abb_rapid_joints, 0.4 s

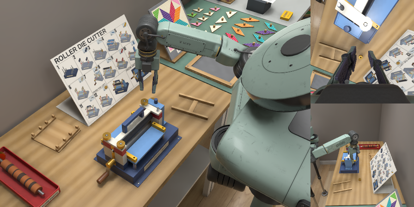R joints 77 107 -73 101 -70 103 87, 655 -188 180, 0 0 -100, 85 53 0, 33. Torso joints 603. Base. Camera 58 608 1022, 42 -60 -68, -81 -58 1
MoveAbsJ [77.4,106.6,-72.8,101.3,-69.7,102.9,86.7], vmax, fine, tool0;
g_MoveTo 33.2;
Set_torso [602.6];
Set_base [0.0,0.0,0.0];

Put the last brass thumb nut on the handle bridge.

MoveAbsJ [77.1,102.7,-78.5,95.6,-76.2,99.9,31.0], vmax, fine, tool0;
Set_base [-0.1,-0.1,0.0];
